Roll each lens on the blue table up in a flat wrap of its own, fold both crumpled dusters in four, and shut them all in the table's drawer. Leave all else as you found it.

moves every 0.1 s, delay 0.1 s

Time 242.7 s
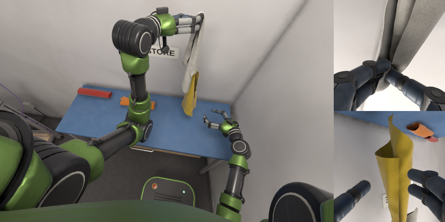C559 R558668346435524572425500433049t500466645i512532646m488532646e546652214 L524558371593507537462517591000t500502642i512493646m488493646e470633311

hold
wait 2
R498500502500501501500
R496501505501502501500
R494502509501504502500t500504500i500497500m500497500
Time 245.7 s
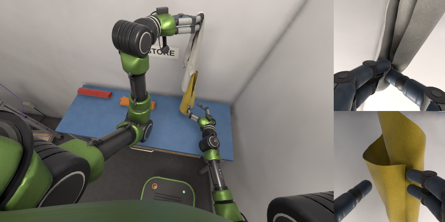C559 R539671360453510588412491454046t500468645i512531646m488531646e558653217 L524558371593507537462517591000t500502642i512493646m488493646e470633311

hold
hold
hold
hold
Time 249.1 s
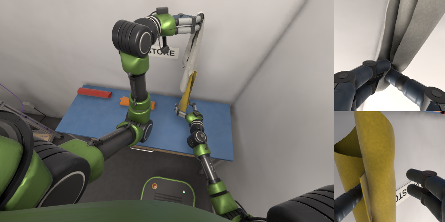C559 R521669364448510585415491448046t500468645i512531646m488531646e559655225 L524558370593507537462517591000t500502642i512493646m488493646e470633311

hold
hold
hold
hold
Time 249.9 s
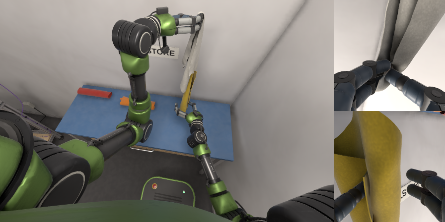C559 R521669364447510584415491448046t500468645i512531646m488531646e559655225 L524558371593507537462517591000t500502642i512493646m488493646e470633311

hold
hold
hold
hold
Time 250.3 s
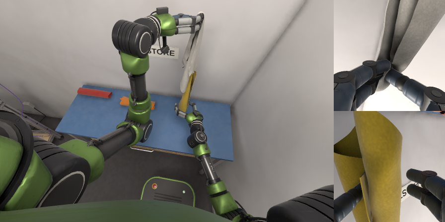C559 R521669364447510584415491448046t500468645i512531646m488531646e559655225 L524558371593507537462517591000t500502642i512493646m488493646e470633311

hold
hold
hold
hold
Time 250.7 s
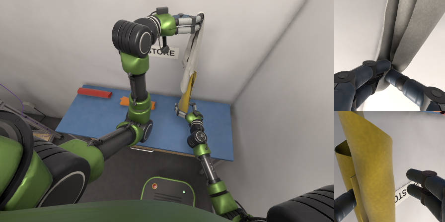C559 R521669364447510584415491448046t500468645i512531646m488531646e559655225 L524558370593507537462517591000t500502642i512493646m488493646e470633311

hold
hold
hold
hold
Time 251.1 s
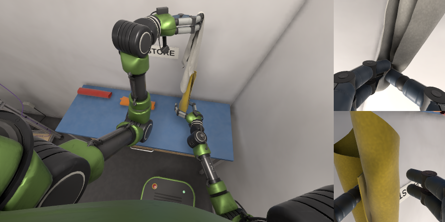C559 R521669364447510584415491448046t500468645i512531646m488531646e559655225 L524558371593507537462517591000t500502642i512493646m488493646e470633311

hold
hold
hold
R500499498500497500500t500499500i500501500m500502500
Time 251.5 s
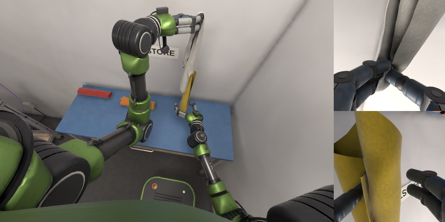C559 R521669364447510584415491448046t500468645i512531646m488531646e559655225 L524558371593507537462517591000t500502642i512493646m488493646e470633311

R500499496500495500500t500496500i500505500m500505500
R500500495499490501500
R500500493498488501500t500496500m500504500
R501499494499487502500t500495500i500504500m500504500
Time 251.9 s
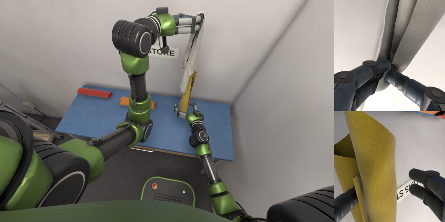C559 R521670363441511580419489442054t500464645i512535646m488535646e559654224 L524558370593507537462517591000t500502642i512493646m488493646e470633311

R501498494499488501500
R502498495500489501500
R502498496499490501500t500496500i500505500m500505500
R502498497500490501500
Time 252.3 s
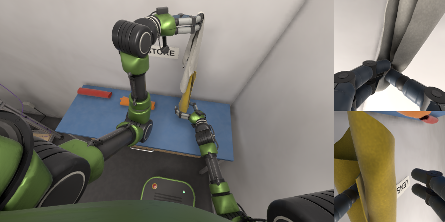C559 R521669362432511573427488433060t500460645i512538646m488538646e558654224 L524558371593507537462517591000t500502642i512493646m488493646e470633311

R502499497499490501500
R502499497499489502500t500498500
R503499497498487502500
R503498497498485502500
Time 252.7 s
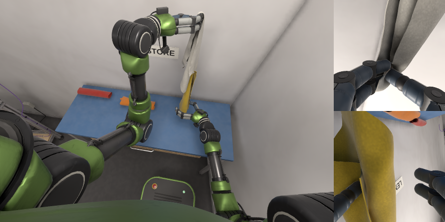C559 R522670361424511563436485425068t500457645i512542646m488542646e556655226 L524558371593507537462517591000t500502642i512493646m488493646e470633311

R504497497498484502500
R505497497497483502500i500501500m500501500
R506497497497483502500
R506497497497483502500i500500501m500500501
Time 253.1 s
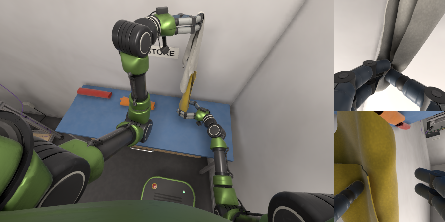C559 R523669360415511551448482417068t500456645i512542646m488542646e556655230 L524558370593507537462517591000t500502642i512493646m488493646e470633311

R506499498496484502500
R507499499496484502500t500502500i500498500m500498500
R507499500496484502500t500508499i500494499m500494499
R508500501496484502500t500505501i500495500m500495500
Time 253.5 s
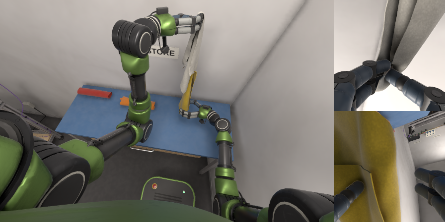C559 R525669360406510533465477409064t500459645i512540647m488541647e557655240 L524558370593507537462517591000t500502642i512493646m488493646e470633311

R508500503495484501500t500504501i500495500m500495500
R507501504496485501500t500504500i500496500m500496500
R506500503496488500500t500502500
R504500502498491500500t500506499i500495499m500495499
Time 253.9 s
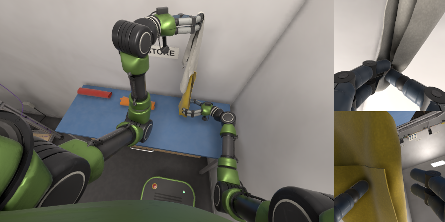C559 R527669360402510519479472406055t500464645i512536647m488536647e558654247 L524558370593507537462517591000t500502642i512493646m488493646e470633310

Rt500500501i500499500m500499500
Rt500499500
Rt500498500
R500499499500500500500
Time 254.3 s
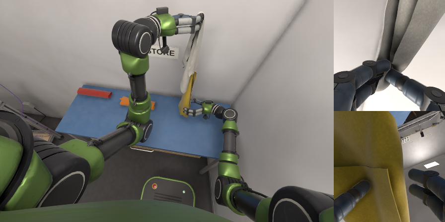C559 R528669360401510513485471405052t500464645i512534646m488534646e560654252 L524558370593507537462517591000t500502642i512493646m488493646e470633310

hold
hold
hold
hold
hold
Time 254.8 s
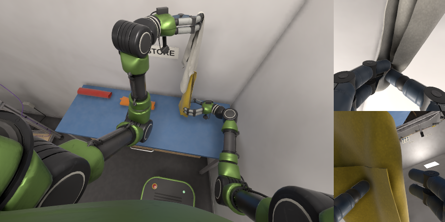C559 R528669361401510513485471406052t500464645i512534646m488534646e560654252 L524558370593507537462517591000t500502642i512493646m488493646e470633310

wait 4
R497499499500499500500
R494499500
R489499501500497500500
R486498502500497500500
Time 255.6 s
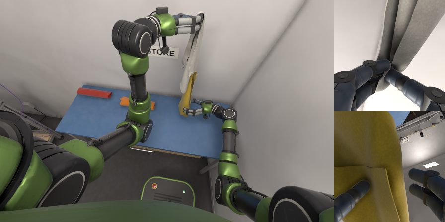C559 R527669361401510512485471405052t500464645i512534646m488534646e560654253 L524558370593507537462517591000t500502642i512493646m488493646e470633310

R484498502500496500500
R483498502500496500500
R482498502500495500500
R482498502500495500500i500501500m500501500
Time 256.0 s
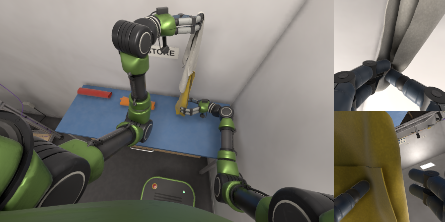C559 R523669361401510508489471405052t500464645i512534646m488534646e560653255 L524558370593507537462517591000t500502642i512493646m488493646e470633310

R483497502500495500500
R483498502500496500500
R486498502500497500500
R489498501500498500500
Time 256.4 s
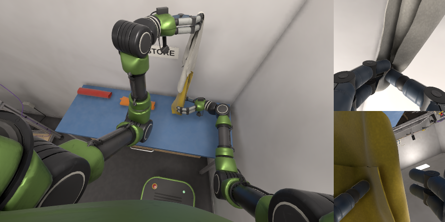C559 R517669362401510503495471405053t500464645i512534646m488535646e559652258 L524558370593507537462517591000t500502642i512493646m488493646e470633310

hold
R497499499500499500500
hold
hold
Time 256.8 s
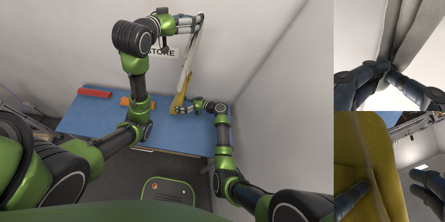C559 R515668363401510501496471404053t500464645i512535646m488535646e559652259 L524558370593507537462517591000t500502642i512493646m488493646e470633310

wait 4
R501500499 L499499499500502500500
R503500498t500499500i500501500 L499499499500505500500
R507500498 L499499500500509500500
R510500497 L499499500500513500500
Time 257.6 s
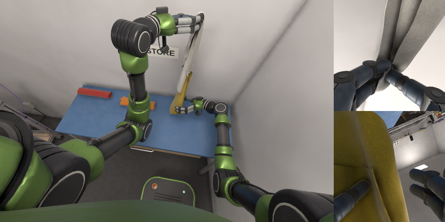C559 R516668363400510501496471404053t500464645i512535646m488535646e559652259 L524558370594507535465517592000t500502642i512493646m488493646e469633311

R511500497 L498499500500515500500
R512500496t500499500m500501500 L498499500500516500500
R512500496 L498499500500517500500
R513500496 L499499500500517500500
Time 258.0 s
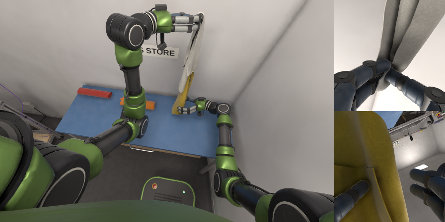C559 R519669362401510501496471404054t500463645i512535646m488535646e560652259 L524558370598507520479517596000t500503642i512493646m488493646e465632314

R512500496 L499499500500517500500
R512500496i500501500m500501500 L499499500500516500500
R512500496 L499499500500516499500
R513500496 L500499500500516499500
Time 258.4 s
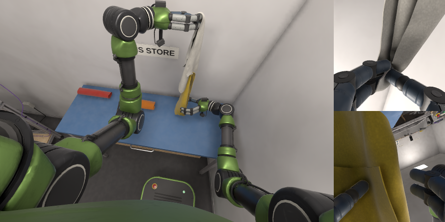C559 R523669361401510501496471404055t500463645i512535646m488536646e561652258 L524558370600507502496518598000t500503642i512493646m488493646e462630317

R512500496 L500499500500517500500
R513500496t500499500i500501500m500501500 L500499500500517500500
R512500497 L499499500501517500500
R512500497 L499499501500516500500
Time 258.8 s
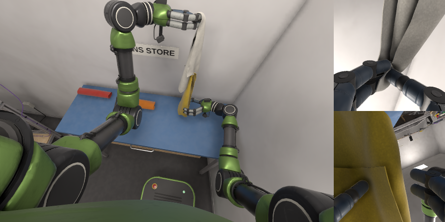C559 R527669360401510501496471404056t500463645i512536646m488536646e561652258 L524558370599507484514518597000t500503642i512493646m488493646e459627321

R510499497 L499499500500513500500
R508499497 L500499500500510500500
hold
hold
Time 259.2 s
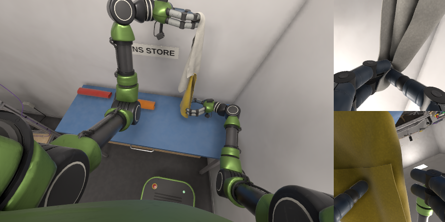C559 R530669359401510501496471404057t500462645i512536646m488536646e562652258 L524558370595507471527518595000t500503642i512493646m488493646e458624324

hold
hold
hold
hold
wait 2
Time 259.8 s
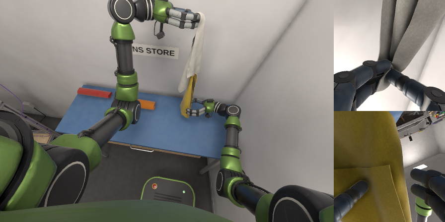C559 R531669359401510501496471404057t500462645i512536646m488536646e562652258 L524558371595507470529517594000t500503642i512493646m488493646e458623324

hold
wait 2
L499499498
R501500499 L498499498
R503500498500501500500t500501500i500499500m500499500 L496499499500499500500
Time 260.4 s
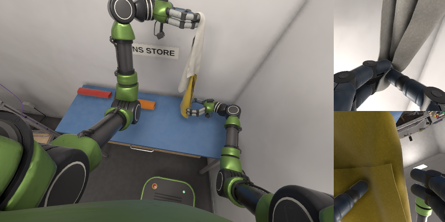C559 R531669359401510501496471404057t500462645i512536646m488536646e562652258 L524558371595507470529517594000t500503642i512493646m488493646e458623324

R505500498499502500500t500504500i500497500m500497500 L494499499500497500500
R507499497499503500500t500502500i500498500m500498500 L491499500500495500500
R508499497499504500500t500504500i500497500m500497500 L490499499500494500500
R508500497499505500500t500500501i500500501m500500501 L489499500500494500500
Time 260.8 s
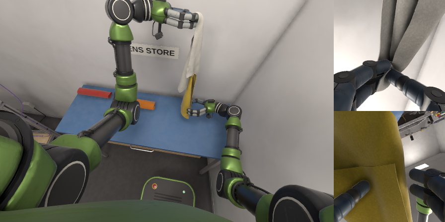C559 R533669359401510504494470405052t500465645i512534646m488534646e562652257 L522558371596507473525518595000t500503642i512493646m488493646e457624324

R508500497499505500500t500504500i500497500m500497500 L489499499500494500500
R508501497498506500500t500501500i500499500m500499500 L489499500500493500500
R507501497495506503500 L490499499500493500500
R506502498492505506500t500499500 L491500499500493500500
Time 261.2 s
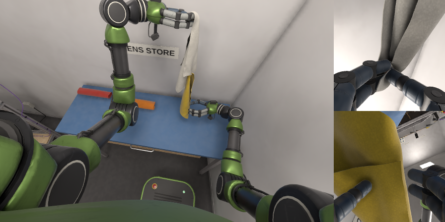C559 R535670359401510509489468406048t500467645i512533647m488533647e562653255 L519558371598507479519518597000t500503642i512493646m488493646e456625323

R505501499488505510500 L492499499501494500500
R505502499486504512500i500499500m500499500 L493499500500495500500
R505502499484504514500 L493499500501496500500
R505503499484504514500 L493499500500496500500
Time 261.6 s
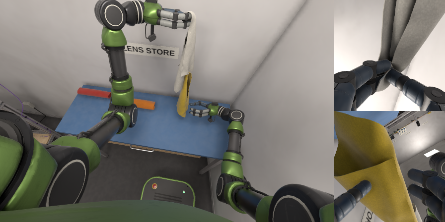C559 R537670359401501513488456411049t500467645i512533647m488533647e562653254 L516558372599507486513517598000t500503642i512493646m488493646e455626322

R504503499484504515500 L493499499500496500500
R504503498484504515500t500501500 L494499498500496500500
R503503498484504515500 L494499498500495500500
R503503499483504515500 L494500499500495500500
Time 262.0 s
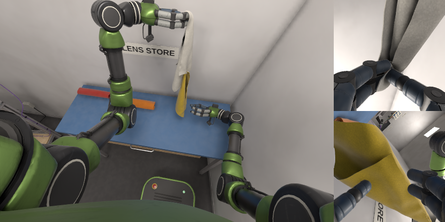C559 R538671359402488518493440421048t500467645i512532647m488532647e562653254 L514558372599507490509517598000t500503642i512493646m488493646e454627321

R503503499483504514500 L494500499500495500500
R503504499483504515500 L494499499500496500500
R503504499484504515500i500499500m500499500 L495499499500496500500
R503504499484504515500 L495499499500496500500
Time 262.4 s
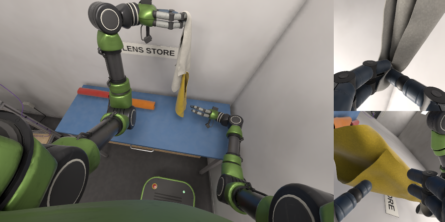C559 R539672359406477526500426433048t500467645i512532647m488532647e562653253 L513558372600507495504518598000t500503642i512493646m488493646e453628320

R503504500484504515500 L496499499500496500500
R502504500484503514500t500501500 L496499499500495500500
R502504500483503515500i500499500m500499500 L496499499500495500500
R501504499483503515500 L496499498500496500500
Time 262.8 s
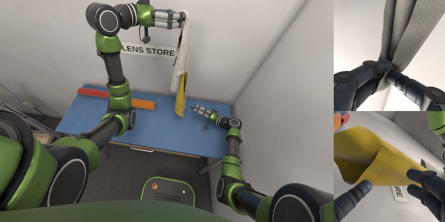C559 R540673359412468534510416447046t500468645i512531647m488531647e562653252 L512558373600507500499518598000t500503642i512493646m488493646e453629320

R501504499483504515500 L497500498500496500500
R501504500484504515500 L497499498501496500500
R501504500484504514500t500501500m500499500 L498500498501495500500
R500504500484504514500
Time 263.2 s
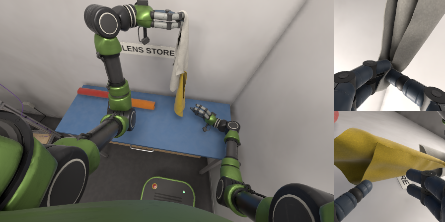C559 R541674360419461544523410462045t500468645i512531647m488531647e562654251 L511558373600508504494517598000t500503642i512493646m488493646e453629319

R500503500487503512500 L499499498500496499500
R500502500490503509500
R500501500494502506500
hold
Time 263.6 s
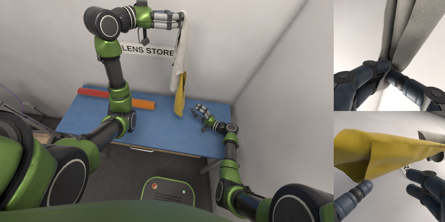C559 R541675360426458552533409474044t500469646i512531647m488530647e561654249 L510558373599507508491517598000t500503642i512493646m488493646e453630318

R500500499499500501500
hold
R500499499
hold
hold
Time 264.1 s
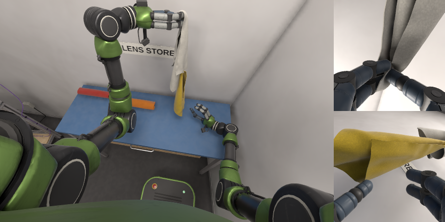C559 R541676360427458553534409475044t500469646i512531647m488530647e561654249 L510558373599507508490517598000t500503642i512493646m488493646e453630318

hold
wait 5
R499500499
R497500501500498500500
R494501503500496501500
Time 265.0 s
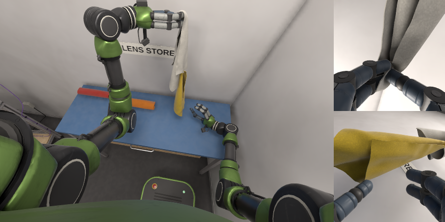C559 R541675360427458553534409475044t500469646i512531647m488530647e561654249 L510558373599507508490517598000t500503642i512493646m488493646e453630318

R490501507501492501500
R487503509501489502500
R484502511501486502500
R482502511501485502500
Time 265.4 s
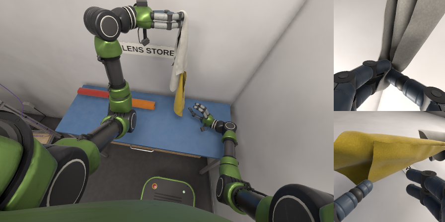C559 R539676362424456548537410477044t500469646i512531647m488530647e562653254 L510558373599507508490517598000t500503642i512493646m488493646e453630318

R481500510501487501500
R480498508501489500500
R480496505500493500500
R480494504500496500500
